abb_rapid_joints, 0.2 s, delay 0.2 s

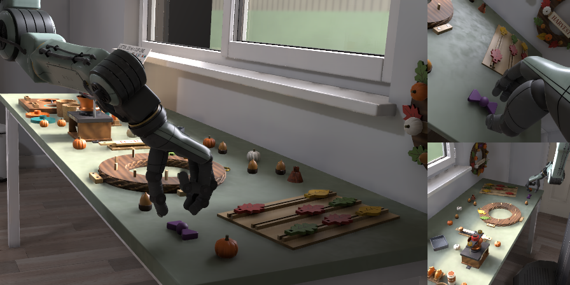R joints 93 17 72 37 -82 -82, 180 -503 62, 1 0 -100, 97 -25 1, 38, tips 20 28 148, 31 84 150, 8 84 150, -13 48 79. Torso joints 762. Base. Camera -477 -1232 380, 70 69 -20, 71 -70 5
MoveAbsJ [93.0,16.5,72.0,37.1,-82.0,-81.8], vmax, fine, tool0;
g_MoveTo 37.6;
Set_thumb [19.7,27.8,148.5];
Set_index [30.7,84.3,149.7];
Set_middle [8.3,84.5,149.8];
Set_ring [-13.4,48.3,79.5];
Set_torso [761.7];
Set_base [0.0,0.0,0.0];

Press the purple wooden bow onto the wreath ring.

MoveAbsJ [91.5,15.9,71.9,36.5,-80.5,-80.9], vmax, fine, tool0;
g_MoveTo 32.5;
Set_thumb [19.7,30.8,148.5];
Set_index [30.6,82.9,149.7];
Set_middle [8.2,83.1,149.8];
Set_ring [-13.4,48.3,79.7];
